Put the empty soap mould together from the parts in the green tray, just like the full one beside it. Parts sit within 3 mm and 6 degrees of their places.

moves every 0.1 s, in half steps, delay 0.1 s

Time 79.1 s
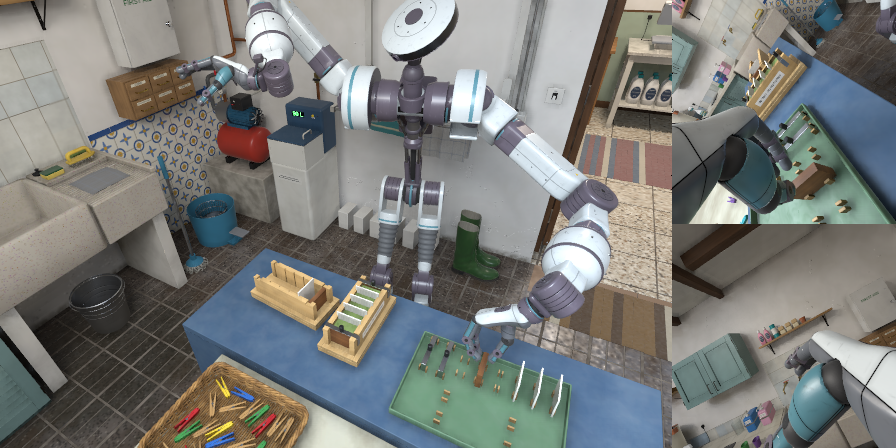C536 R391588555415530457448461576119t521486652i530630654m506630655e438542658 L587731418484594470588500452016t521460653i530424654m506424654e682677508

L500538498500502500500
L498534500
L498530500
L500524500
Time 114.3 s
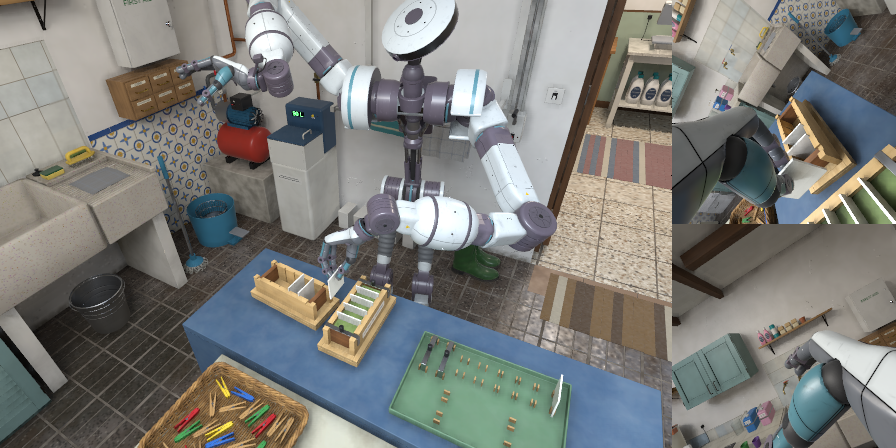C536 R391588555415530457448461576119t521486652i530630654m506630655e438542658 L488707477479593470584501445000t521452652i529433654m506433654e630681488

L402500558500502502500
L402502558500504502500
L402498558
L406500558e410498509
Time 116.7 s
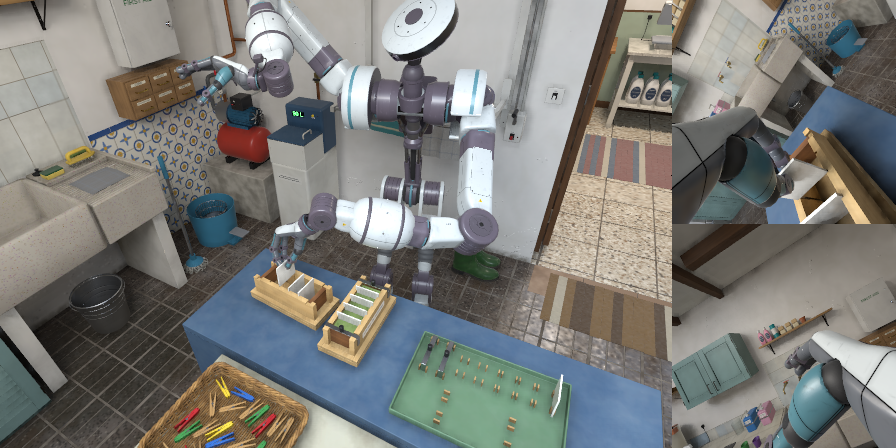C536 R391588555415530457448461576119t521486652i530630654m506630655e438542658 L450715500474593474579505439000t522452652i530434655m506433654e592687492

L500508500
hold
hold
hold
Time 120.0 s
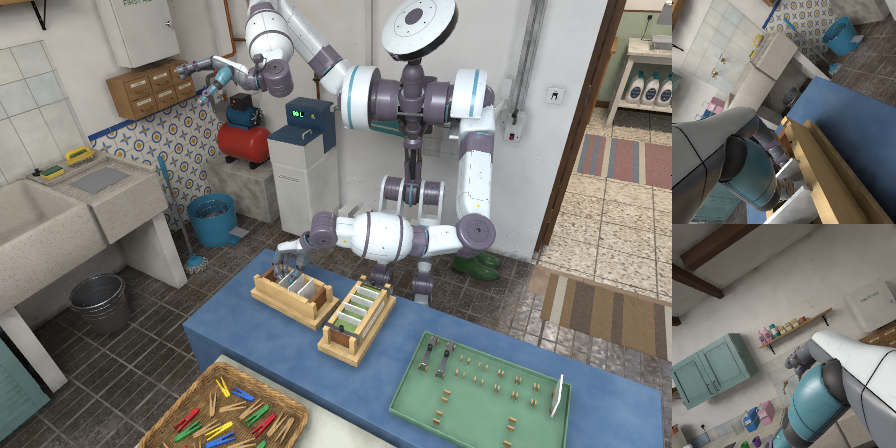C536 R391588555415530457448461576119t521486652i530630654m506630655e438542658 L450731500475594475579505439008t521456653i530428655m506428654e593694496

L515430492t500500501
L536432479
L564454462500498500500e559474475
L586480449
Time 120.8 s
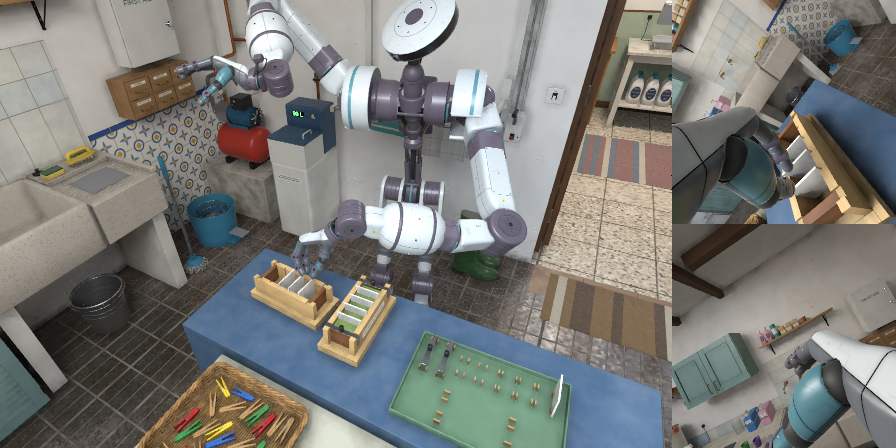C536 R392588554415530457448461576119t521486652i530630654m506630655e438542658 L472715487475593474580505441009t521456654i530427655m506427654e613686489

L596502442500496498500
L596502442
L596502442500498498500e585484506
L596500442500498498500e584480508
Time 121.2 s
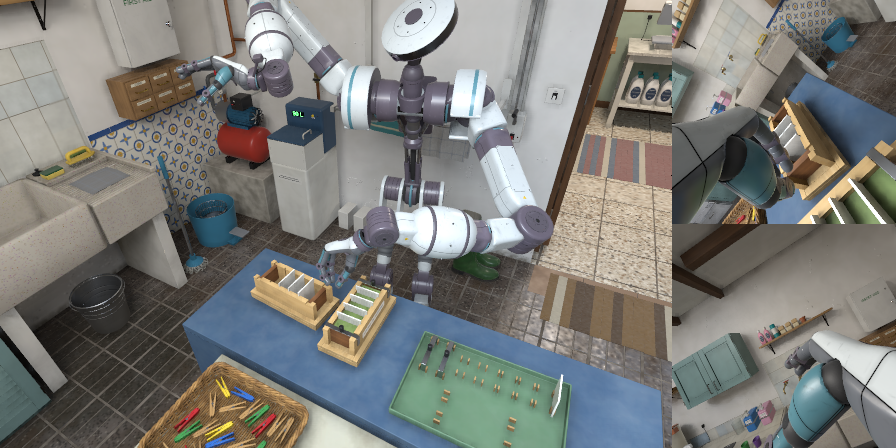C536 R391588555415530457448461576119t521486652i530630654m506630655e438542658 L492715475476593473581504442009t521456654i530427655m506427654e632685490

L596500444e580482512
L596502444500498498500e576486515
L594502444500496498500e572486515
L594502444e569484518
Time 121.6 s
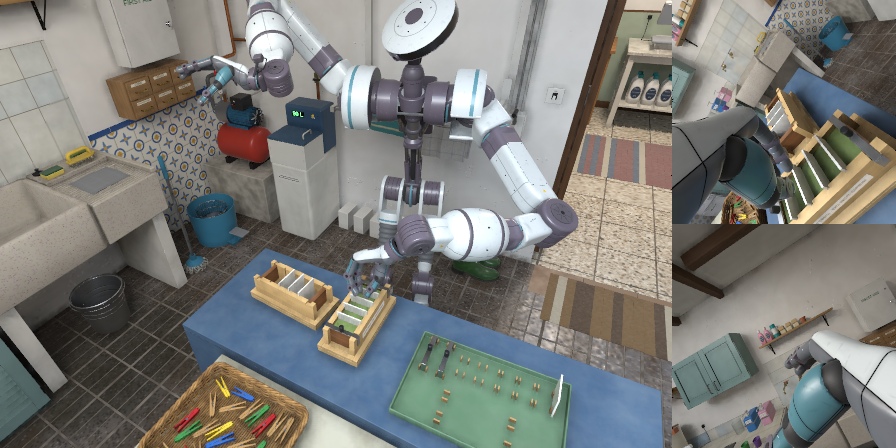C536 R391588555415530457448461576119t521486652i530630654m506630655e438542658 L512715463477593473582503443009t521456654i530427655m506427654e649682493

L594498442e565482518
L596500442500498498500e563482519
L596504442500496498500e559484519
L596502442e555482521
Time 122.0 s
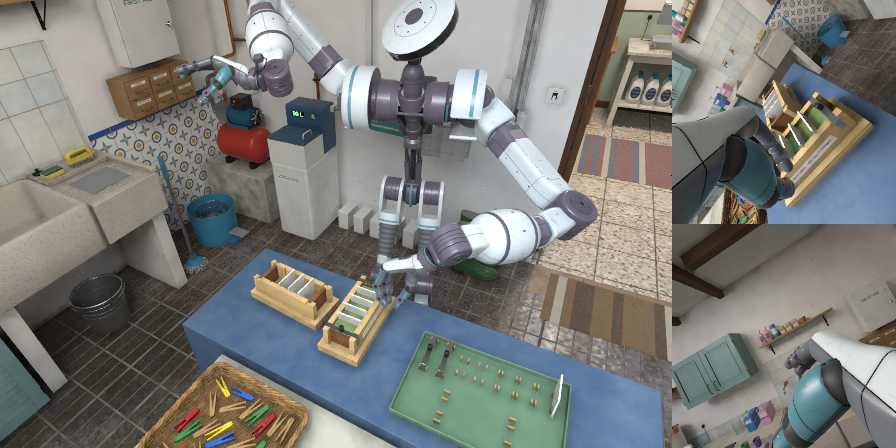C536 R391588555415530457448461576119t521486652i530630654m506630655e438542658 L532715452478593472583503444009t521456654i530427655m506427654e663678497

L594498444e551480520
L594500444500498498500
L594502444500496498500
L596498442
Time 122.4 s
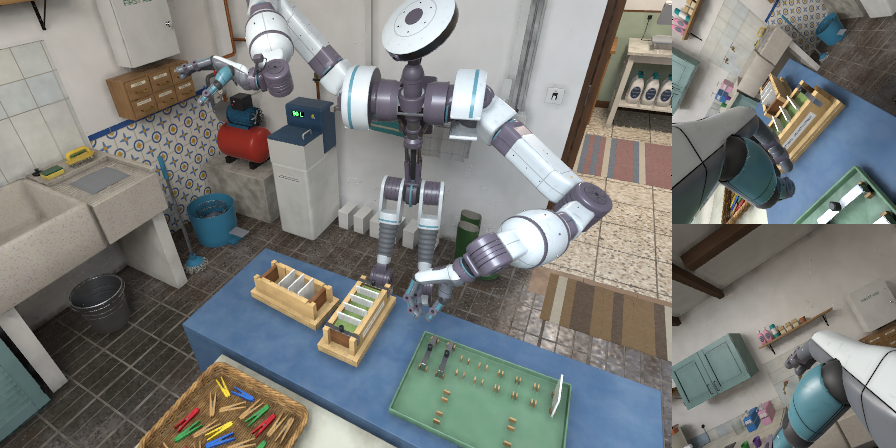C536 R391588555415530457448461576119t521486652i530630654m506630655e438542658 L553715440479593472584503446009t521456654i530427655m506427654e674675501

L596500442498496498500
L596502442e532480514
L594502444e528478511
L596500442500498498500
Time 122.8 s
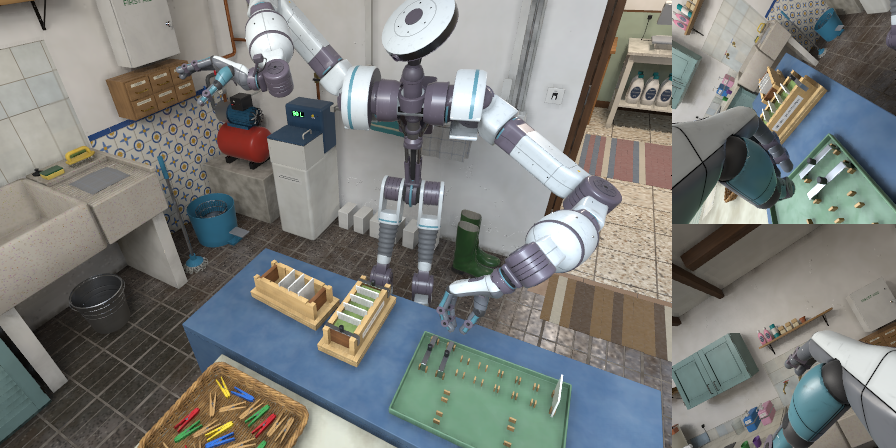C536 R391588555415530457448461576119t521486652i530630654m506630655e438542658 L573715428480593470585502447009t521456654i530427655m506427654e682672505

L594502444500496498500
L594500442
L596500444
L594500444498498498500e508484499
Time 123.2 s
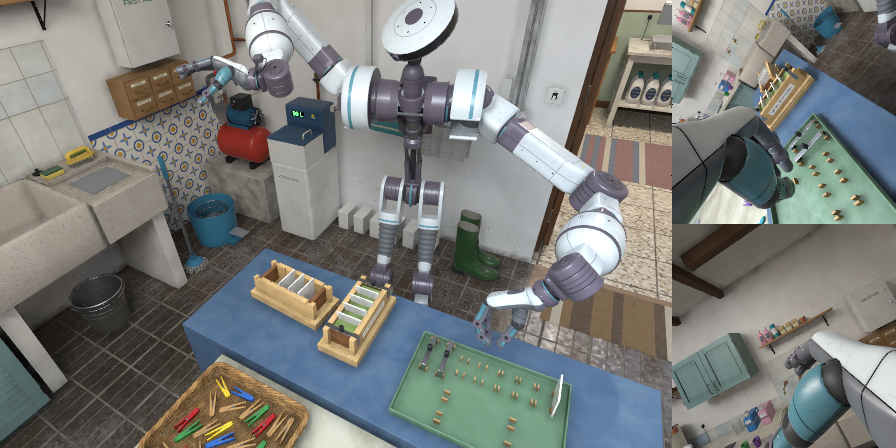C536 R391588555415530457448461576119t521486652i530630654m506630655e438542658 L593715416480593470586502449009t521456654i530427655m506427654e686669507

L594502444498496496500e503482496
L594502444e497484492
L592504444500496498500e493488489
L579520452e486496488
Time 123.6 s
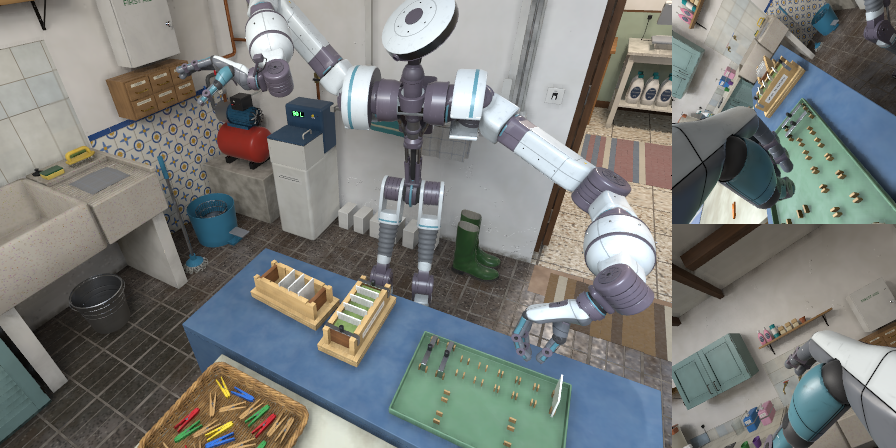C536 R391588555415530457448461576119t521486652i530630654m506630655e438542658 L613715405481593469587501450009t521456654i530427655m506427654e686666506

L558544465e485506490
L533552476
L515552490
L504532498
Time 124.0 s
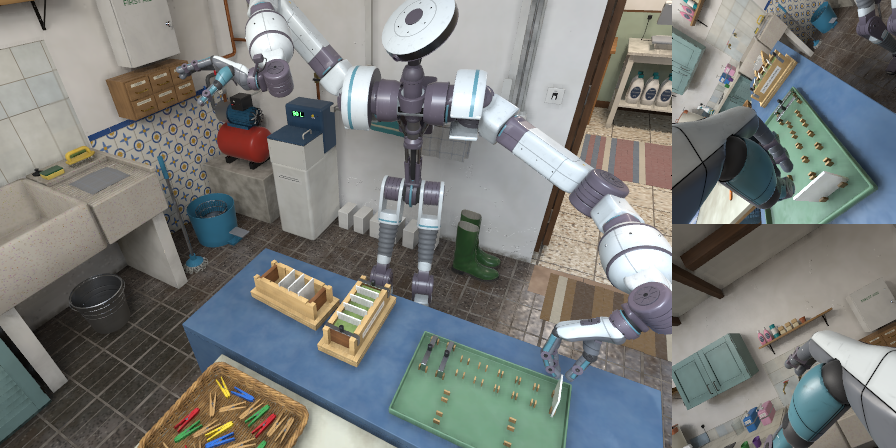C536 R392588555415530457448461576119t521486652i530630654m506630655e438542658 L626723397481593469587501451009t521456654i530427655m506427654e683667504

L500516500498498498500
hold
hold
hold
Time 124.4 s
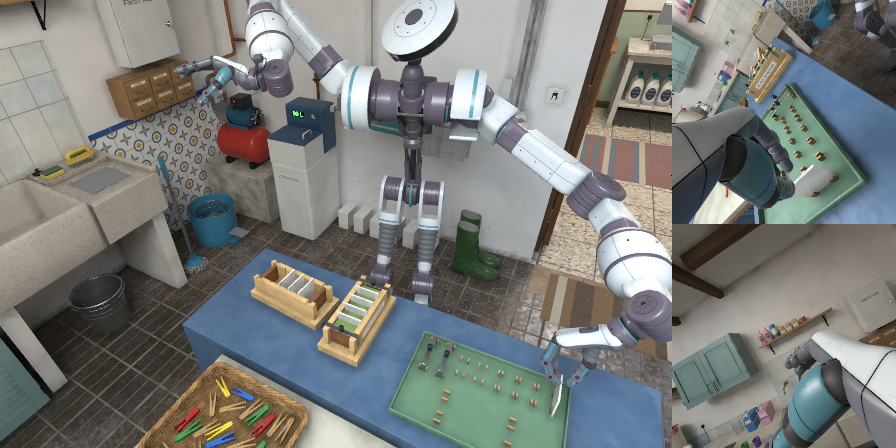C536 R391588555415530457448461576119t521486652i530630654m506630655e438542658 L627727397482593468588500452009t521456654i530427655m506427654e682668504

L500516500t500502500i500498500m500498500
L500530500500500498500
L498536502
L498530500
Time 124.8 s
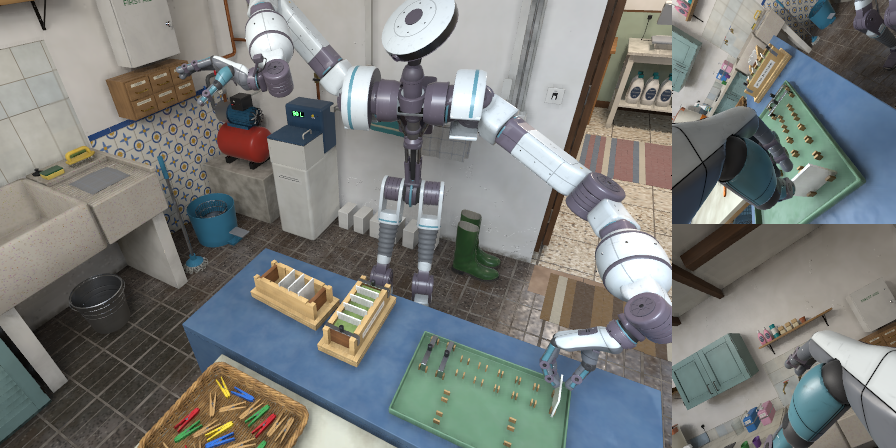C536 R391588555415530457448461576119t521486652i530630654m506630655e438542658 L627730397483593468588500452011t521458654i530426655m506426654e682670504

L500526500
L502522500
L502514500
L500506500
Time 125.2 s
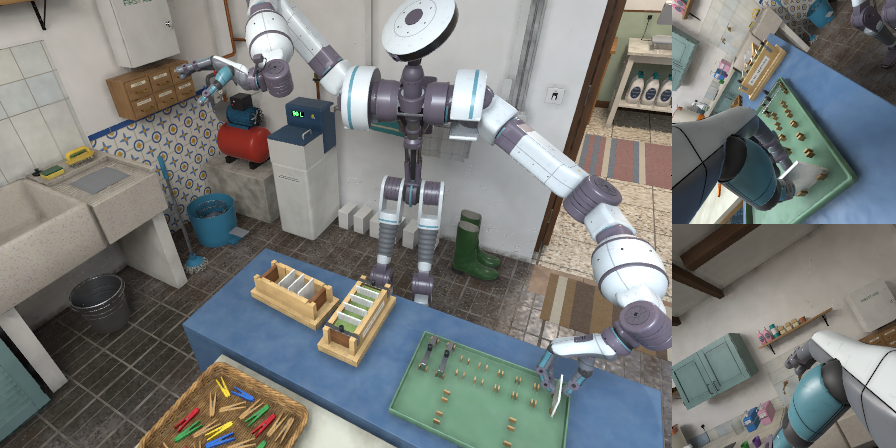C536 R391588555415530457448461576119t521486652i530630654m506630655e438542658 L627736397483593468588499452012t521458654i530425655m506426654e680672504

hold
hold
Lt501497500i500502500m500502500
Lt501493500i500506500m500505500
hold
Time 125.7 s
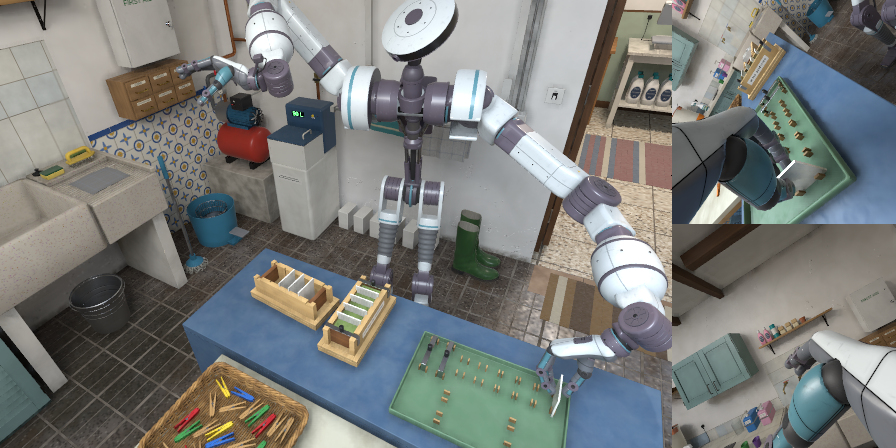C536 R391588555415530457448461576119t521486652i530630654m506630655e438542658 L627736397483593468588499452010t521457654i530426655m506426655e680672504

Lt500494500i500506500m500505500
L500496500i500506500m500505500
L500482500t500495498i500503499m500501499
L500462500t501486495i499508496m500503498
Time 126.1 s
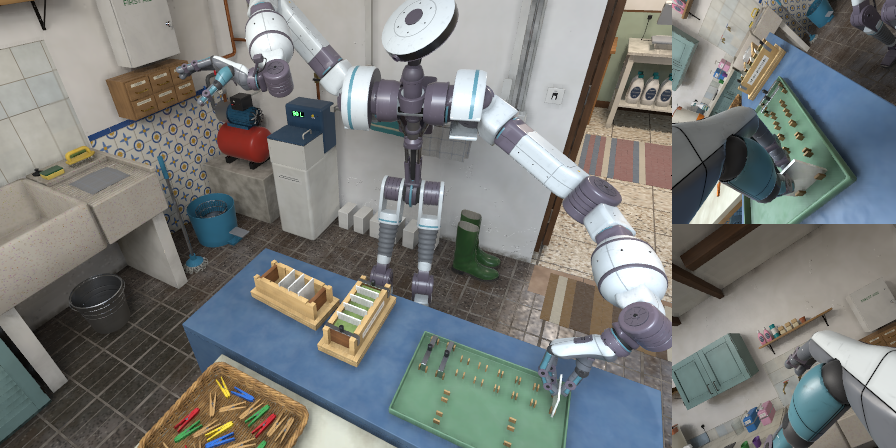C536 R391588555415530457448461576119t521486652i530630654m506630655e438542658 L627736397483593468588499452001t521453654i530432656m506432655e680672504

L498434500t503477491i499513494m500505497e514470498
L495416505t503476490i499515493m501507496
L481406512500502500500t503477491m501508496
L466416522
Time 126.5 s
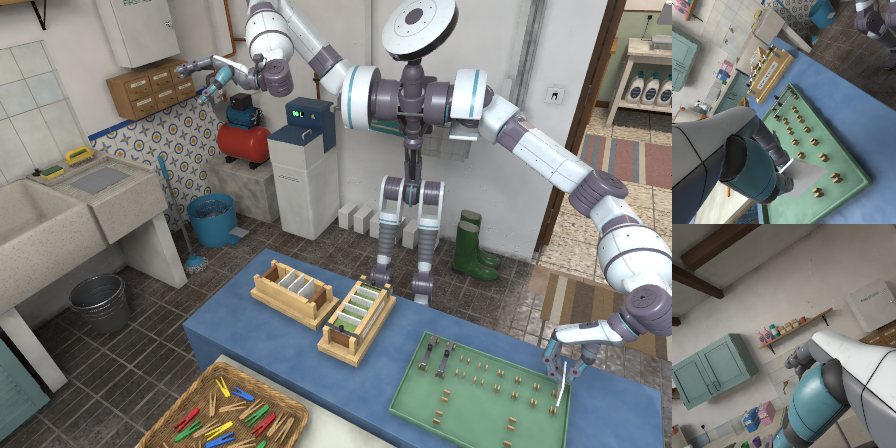C536 R392588555415530457448461576119t521486652i530630654m506630655e438542658 L626722397483593468588499452000t521450653i530432654m506431654e683667504

L447426531
L430442541e515486506
L416466551502502502500e511494507
L410480553e507502505
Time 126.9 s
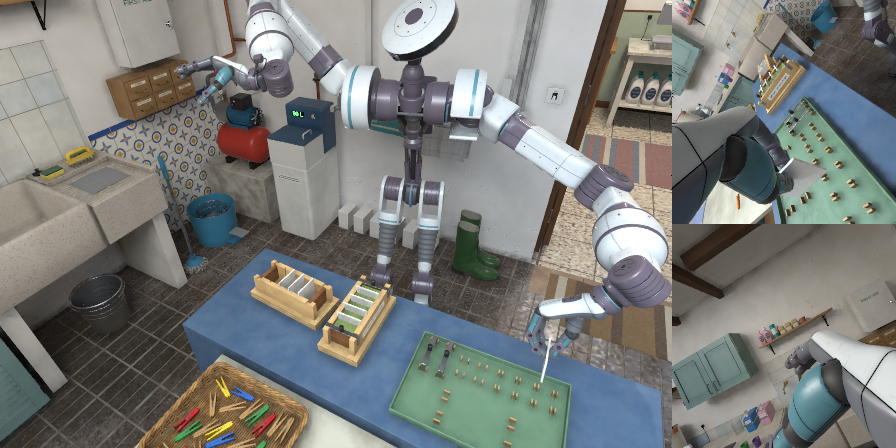C536 R391588555415530457448461576119t521486652i530630654m506630655e438542658 L614708404484593468587498451000t521450653i530432654m506431654e687663506

L404496558500504502500e500512504
L404500558500504502500e494514501
L402500558e490512497
L402500558e485514494
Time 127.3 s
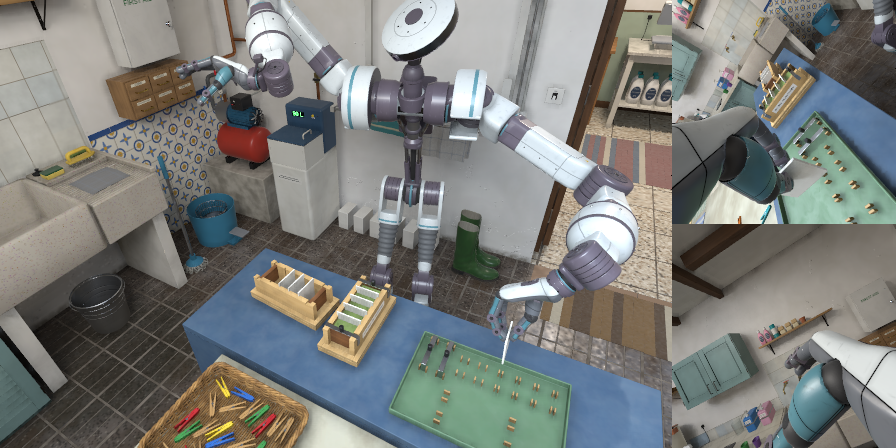C536 R391588555415530457448461576119t521486652i530630654m506630655e438542658 L594706416483593468586499450000t521450653i530432654m506431654e687664506

L404500558500504502500e483514492
L404500558e478516489
L402500556500504504500e472516487
L402502558e468516484
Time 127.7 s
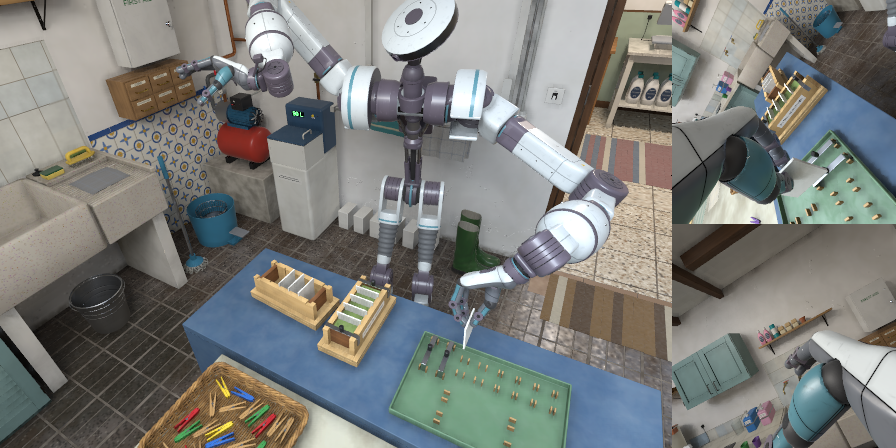C536 R391588555415530457448461576119t521486652i530630654m506630655e438542658 L573706428482593469586499448000t521450653i530432654m506431654e684667505

L404498558
L405504560502502502500
L404498556500504502500
L404500558
